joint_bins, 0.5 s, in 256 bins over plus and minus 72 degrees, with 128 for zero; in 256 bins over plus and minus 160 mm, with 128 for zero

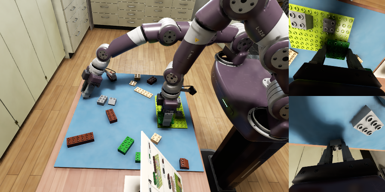R joints -6 80 -1 38 17 35 -31, 735 -79 910, 45 22 -87, -44 90 0, 31. L joints -23 35 6 122 -1 17 24, 367 63 930, -1 1 -100, -2 100 1, 63. Torso joints 753. Base. Camera 495 541 1495, -5 -72 -69, -100 0 7

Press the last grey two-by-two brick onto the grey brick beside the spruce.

128 129 127 127 128 129 128 56 128 130 129 127 128 126 128 143 128 128 128 128
